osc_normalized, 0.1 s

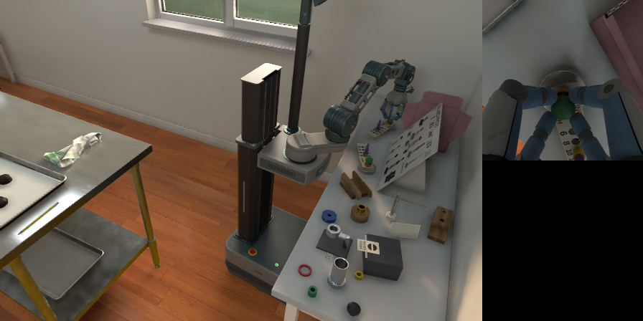R 324 583 67, 0 0 -100, 26 -96 0, 31, tips 0 -23 156, 25 0 157, 0 27 157, -25 0 157. Base. Camera 542 -1236 1017, -43 67 -61, 84 55 0

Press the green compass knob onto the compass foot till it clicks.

[0.000, 0.000, 0.000, 0.000, 0.000, 0.000, 0.46, 0.000, 0.000, 0.000, 0.000, 0.000, 0.000, 0.000, 0.000, 0.000, 0.000, 0.000, 0.000, 0.000, 0.000, 0.000]
